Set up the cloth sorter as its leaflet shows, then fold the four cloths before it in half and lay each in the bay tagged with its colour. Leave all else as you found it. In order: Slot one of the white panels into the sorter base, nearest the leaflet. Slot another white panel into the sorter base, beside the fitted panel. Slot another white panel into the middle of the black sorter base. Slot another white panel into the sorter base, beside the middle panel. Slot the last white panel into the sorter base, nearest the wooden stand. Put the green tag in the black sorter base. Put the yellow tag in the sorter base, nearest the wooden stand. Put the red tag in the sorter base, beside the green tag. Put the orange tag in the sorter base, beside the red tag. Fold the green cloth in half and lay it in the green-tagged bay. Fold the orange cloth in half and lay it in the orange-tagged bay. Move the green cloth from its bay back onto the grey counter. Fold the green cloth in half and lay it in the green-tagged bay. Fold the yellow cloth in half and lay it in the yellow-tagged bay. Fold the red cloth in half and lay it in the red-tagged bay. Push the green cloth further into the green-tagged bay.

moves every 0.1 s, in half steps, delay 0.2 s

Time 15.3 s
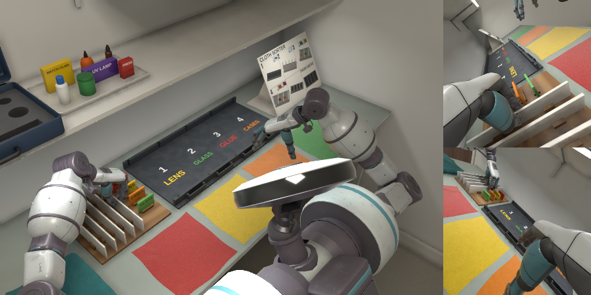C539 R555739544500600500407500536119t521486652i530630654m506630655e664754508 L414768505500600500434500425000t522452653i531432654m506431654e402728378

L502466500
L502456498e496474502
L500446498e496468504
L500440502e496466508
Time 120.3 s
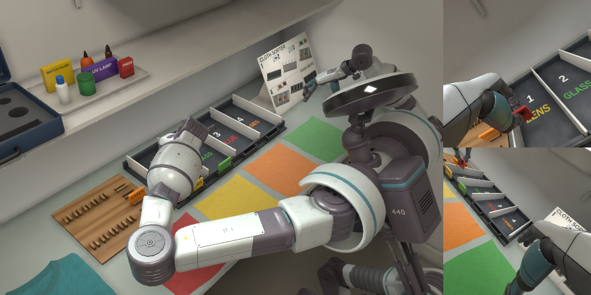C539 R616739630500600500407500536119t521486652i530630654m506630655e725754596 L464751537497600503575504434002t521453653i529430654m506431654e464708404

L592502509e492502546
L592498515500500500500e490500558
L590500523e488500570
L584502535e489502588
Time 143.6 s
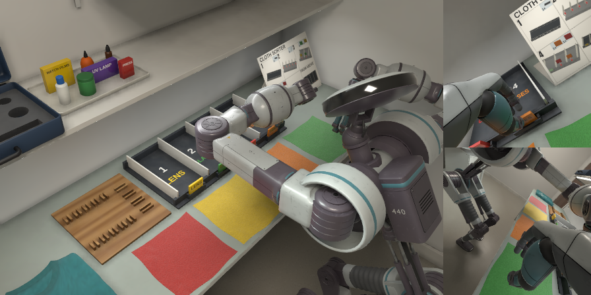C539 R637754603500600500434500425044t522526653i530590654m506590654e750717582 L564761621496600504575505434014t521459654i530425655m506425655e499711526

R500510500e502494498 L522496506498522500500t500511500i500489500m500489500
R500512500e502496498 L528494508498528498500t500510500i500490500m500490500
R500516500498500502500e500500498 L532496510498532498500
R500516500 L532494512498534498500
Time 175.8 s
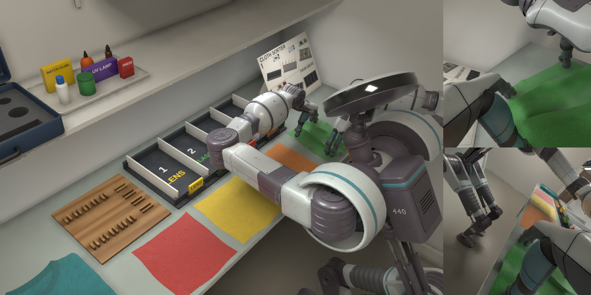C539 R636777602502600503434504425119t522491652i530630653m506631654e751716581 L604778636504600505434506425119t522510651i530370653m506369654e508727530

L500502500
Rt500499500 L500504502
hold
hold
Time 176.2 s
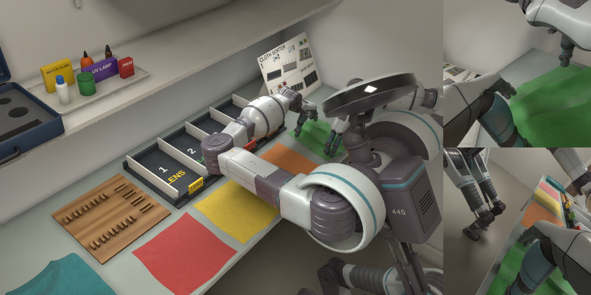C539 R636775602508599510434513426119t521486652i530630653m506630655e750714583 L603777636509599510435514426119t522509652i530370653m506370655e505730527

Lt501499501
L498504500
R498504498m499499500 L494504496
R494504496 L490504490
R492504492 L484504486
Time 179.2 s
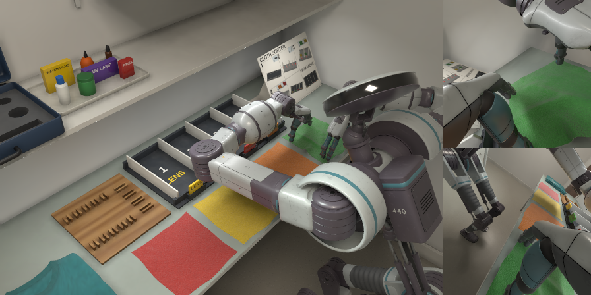C539 R631775596508599510434513426119t522486652i530630653m506631654e747713586 L595777626509599510435514426115t523505652i530370653m506370655e495730518

Rm501504500
Lt499503500
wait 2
R500502498 L498500500
R500500498500500498500m500503499 L498498500
L498496500
R498500500 Lt499505500
Rm500497500
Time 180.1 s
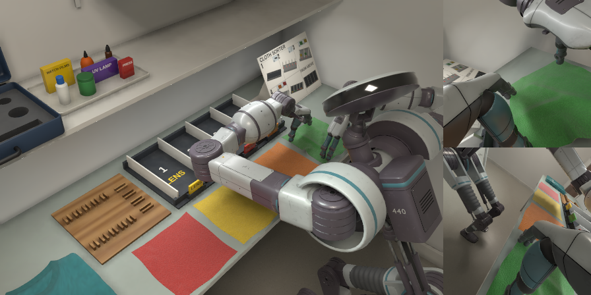C539 R631775596508599509434512426119t522486652i530630653m506633654e748713586 L595776626509599510435514426117t522508652i530370653m506370655e495730518

Lt500504499
Rm500497501
Lt500501500
R500496500t500509502i500493502m500495501 L500496500498500502500t500495502i500506501m500503500
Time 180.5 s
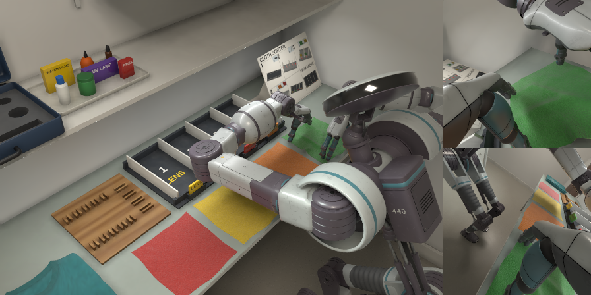C539 R631775596509599510434513426119t522486652i530630653m506632654e747713587 L595776626510599511435515426119t521513652i530370653m506370655e495730518

R502492500498500502500t500513501i500489501m500492500 L500488500t500491502i500510501m500507500
R502488502t500515501i500487501m500489500 L506484506498502504500t500489501i500512501m500510500
R504486502496502504500t500512500i500489500m500489500 L512488512496504504500t500489500i500510500m500511500
R506488506494504506500t500511500i500490500m500489500 L520492518494506506500i500510500m500511500
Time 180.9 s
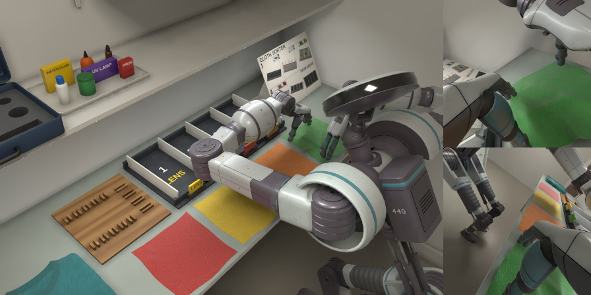C539 R631774596508599509434512426111t522493653i530624655m506627655e747713586 L594775626509599510435513426115t521510653i530376655m506373655e495729518

R510496512492506508500t500506500i500490500m500489500 L520500520494506506500t500496499i500510500m500511500
R512504514492506508500t500507500i500496500m500489500 L522502522496506506500t500498498i500505500m500511500
R512508514492508508500i500496500m500495500 L520506522496504504500t500495500i500505500m500505500
R510510512494508506500i500497500m500495500 L522504522496506504500t500492500i500504500m500505500e532486530
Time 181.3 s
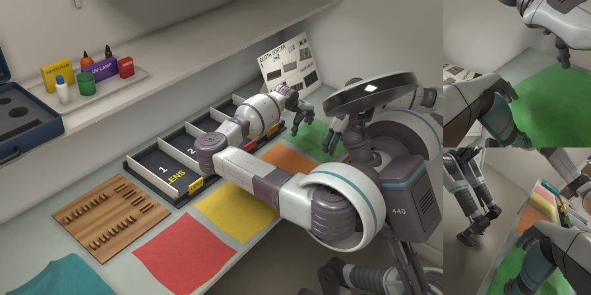C539 R632772597504600505432507427083t522507653i530609655m506613654e749714584 L598773629506600506431508428089t522498654i530390655m506387655e500726524

R510512512496506506500t500503500m500499500 L522506520494506506500t500498500i500502500m500501500
R508512510496504504500t500510500i500493500m500496500 L518508518t500491500i500507500m500505499
R504512506t499500500i501500500m499500500 L512512512498502502500t500500499i500501500m500502500
R500512500i500501500m500499500 L504514506t500497500
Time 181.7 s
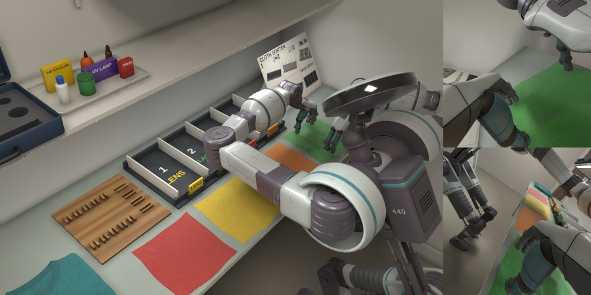C539 R634774600500600500428500430073t522512653i530605655m506606655e752717580 L602774634502600502428503430077t522492654i529395655m506394655e507724530

R498508500t500495500i500502500 L502512500
R500504500 L500508500
hold
hold
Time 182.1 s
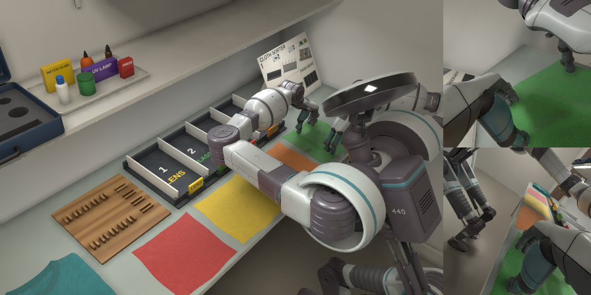C539 R634777600499600499428499431071t521513653i530604655m506605655e752717579 L603777635501600501427502431073t522489653i529396655m506396655e509725532

hold
R500508500 L500506500
R500514500 L500512500
hold
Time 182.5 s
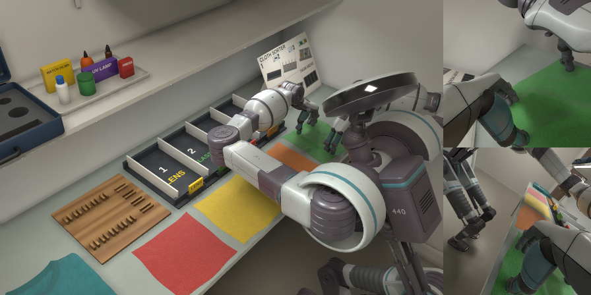C539 R634777600499600499428499431072t521512653i530604655m506605655e752717579 L603777635501600501428502431072t522489653i529396655m506396655e509725532

R500506500
hold
Ri500501500
Rm499499500 Lt500499500
R500500500
R500494500
R494492496
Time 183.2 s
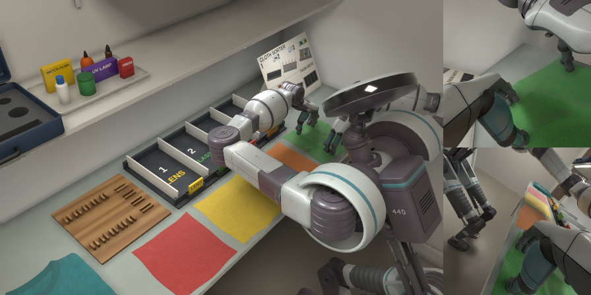C539 R634778600499600499428499431072t521512653i530604655m506605654e752717579 L603778635501600501428501431072t521489653i529396655m506396655e510725532

R490496494
R492506494m501500500e500492504
R498514498e500492502
hold
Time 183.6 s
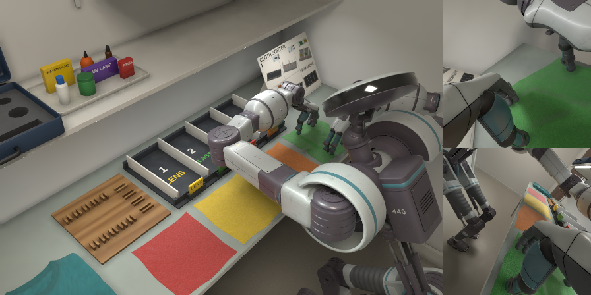C539 R633777599499600499428499431072t521512653i530604655m505604654e752717580 L603778635501600501428501431072t521489653i529396655m506396655e510725532

hold
hold
Rt500504500i500497500m500497500 Lt500497500i500503500m500504500
Rt500505500i500495500m500495500 Lt500495500i500505500m500505500
Lm500505500
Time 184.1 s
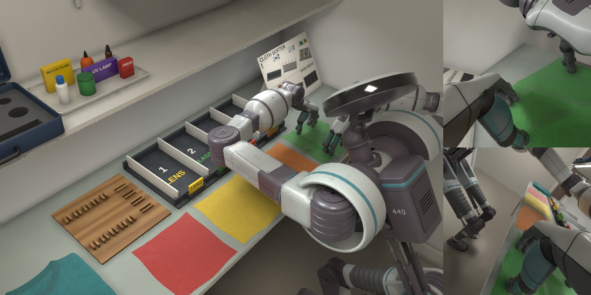C539 R633778599499600499427499431072t522512653i530604655m506604654e752716580 L603778635501600501428501431072t521488653i529396655m506396655e510725532

Rt500505500i500495500m500495500 Li500505500m500505500
R500506502t500505500i500495500m500495500 Lt500495500i500505500m500505500
Rm500495500 Li500505500m500505500
Rt500501500m500495500 Lt500495500i500505500m500505500
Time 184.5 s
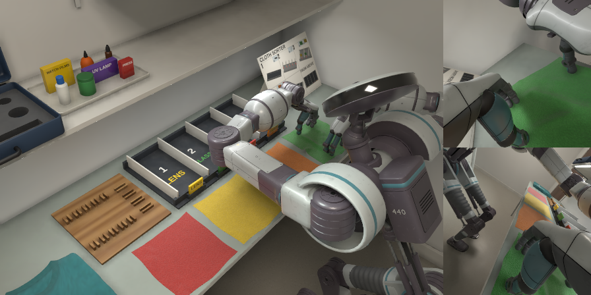C539 R633778599499600499427499431068t521513653i530602655m506599654e752716580 L603778635501600501428501431065t521488653i529402655m506402655e510725532

Ri500495500m500495500 Li500505500m500505500
Rm500495500 Lt500494500i500505500m500505500
Ri500495500m500495500 Li500506500m500505500
Rt500501500m500495500 Lt500494500i501505500m500505500
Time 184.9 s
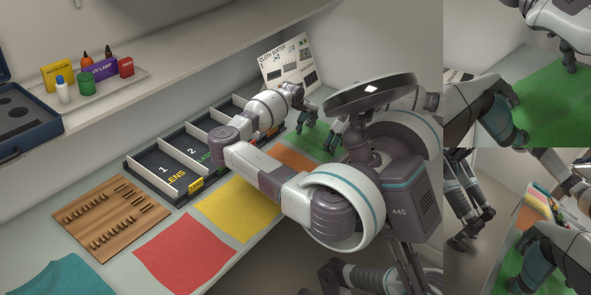C539 R633778599499600499427499431065t521512653i530601655m506594655e752716580 L603778635501600501428501431059t521487653i529408655m506408655e510725532

Rm500495500 Lt500493500i501506500m500505500
Ri500495500m500495500 Li500506500m500505500
Ri500495500m500494500 Lt500493500i500505500m500505500
Ri500494500 Lt500492500i500506500m500505500
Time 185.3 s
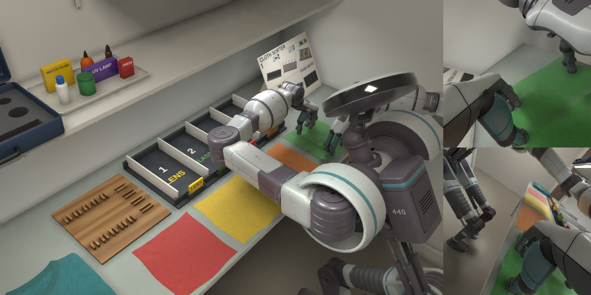C539 R632778599499600499428499431062t521512653i530599655m506590655e752716580 L603778635501600501428501431051t521486653i530415655m506414655e510725532

Ri500494499m500499499 Lt500492500i500506500m500505500
Ri500494499 Lt500492500i500506500m500506500
Ri500494499 Lt500491500i500506500m500506500
Ri500496500 Lt500491500i500506500m500506500
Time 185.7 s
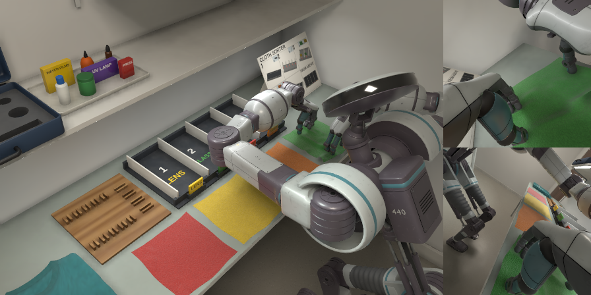C539 R632778599499600499428498431057t521513653i530593655m506587655e752716580 L603778635501600501428501431042t521483654i530422655m506420655e510725532

Ri500496500 Lt500490500i500506500m500506500
Ri500496500 Lt500489499i500507499m500506499
R502506502i500495500 Lt500488499i500507499m500506499
Ri500499500 Lt501488499i500506500m499505500
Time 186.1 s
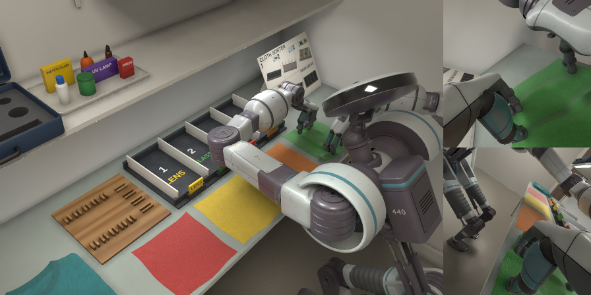C539 R632778599499600499427499431056t521513653i530591655m506588654e752716580 L603778635501600501428501431031t521480654i530429655m506428655e510725532

Rt500512500i500494499m500498500 Lt501490499i500505500m499504500
Rt501523498i500488498m500494499 Lt501490499i500506499m500504500
Rt502531496i500482496m500492498 Lt500490500m500505500
Rt502529495i500485497m500491498 Lm500505500
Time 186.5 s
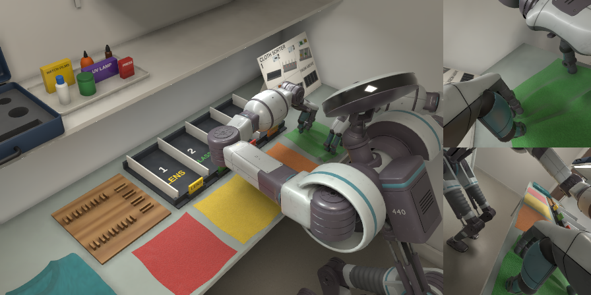C539 R633778599499600499427499431053t521514653i530589654m506587654e752716580 L603778635501600501428501431016t521471654i530435655m505434654e510725532

Rt502522495i500488497m500491498 Lt500490499
Rt501513497i500491498m500491499 Lt500488499
Rt500508498i500492498m500492499 Lt500488499
Rt500506499i500494499m500493500 Lt500489499
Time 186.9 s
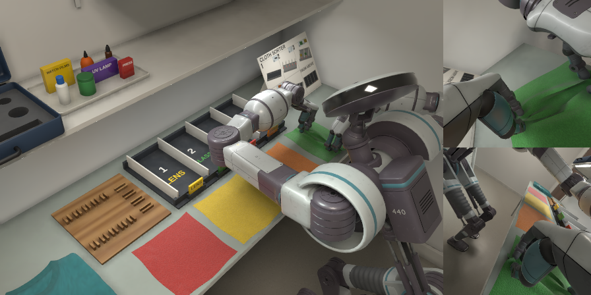C539 R633778599499600499428499431007t523546648i530571651m506576652e752716580 L603778635501600501428501431007t521466654i530439654m505439654e510725532

Rt500506498i500493499m500494499 Lt500488499
Rt500508498i500492498m500494499 Lt500489499i500498501
Rt501509498i500491498m500494500 Lt500489499
Rt501509498i499490498m500495500 Lt500488498
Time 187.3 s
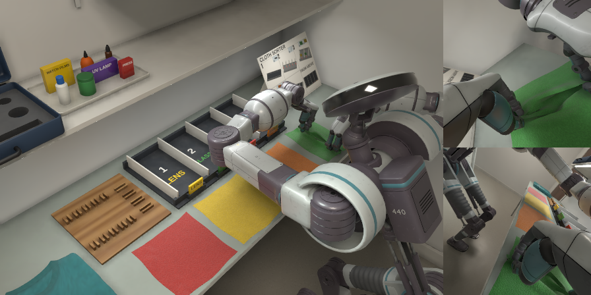C539 R633778599499600499428499431000t523550648i530567651m506567651e752716580 L603778635501600501428501431000t521459655i530439654m505439654e510725532

Rt501508498i499491498m500495500 Lt501488498
Rt502510497i499489497m500495499 Lt501488497i500505498m500502499
Rt502512496i500489496m500495499 Lt502479493i499512495m501505497
Rt503513496i500488496 Lt503470489i499518493m501509496
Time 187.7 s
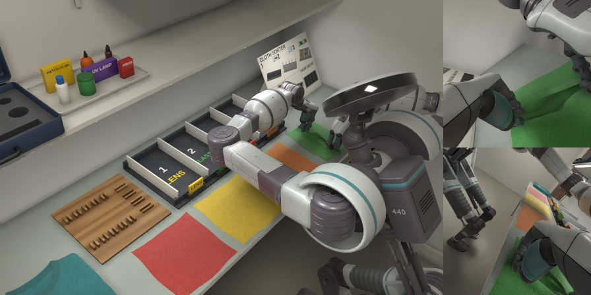C539 R633778599499600499428499431000t521552649i529564652m506562651e752716580 L603778635501600501428501431000t521456655i530436655m505439655e510725532

Rt503514495i500487495m501496499 L502508502t504467487i498519492m501509495
hold
Rt503515495i499487495m500496499
Li492513494
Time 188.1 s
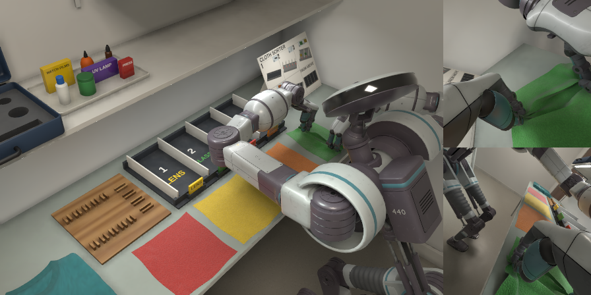C539 R633778599499600499428499431000t521551650i530563653m506559651e752716580 L603778635501600501428501431000t521454654i536440654m505440654e510725532

Ri498487495m500496499
Rt503517494i499486494m501496499
Ri499485494 Li497517492
Rm500496498
